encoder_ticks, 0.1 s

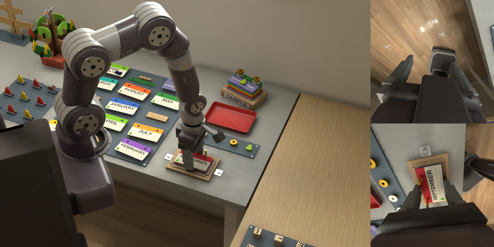R joints 86 15 53 99 1 13 -132, 81 -485 29, 0 0 -100, -70 71 -1, 58. L joints 7 34 14 103 0 30 -7, 451 236 100, 0 0 -100, 0 -100 0, 94. Torso joints 729. Base. Camera -987 -96 1235, 69 -24 -69, -35 -94 -3
3029,2216,2652,3178,2059,2191,547,58,2127,2432,2202,3218,2047,2388,1970,94,729,0,0,2048

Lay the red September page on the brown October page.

3028,2215,2653,3180,2049,2186,559,68,2127,2432,2202,3218,2047,2388,1970,94,729,0,0,2048
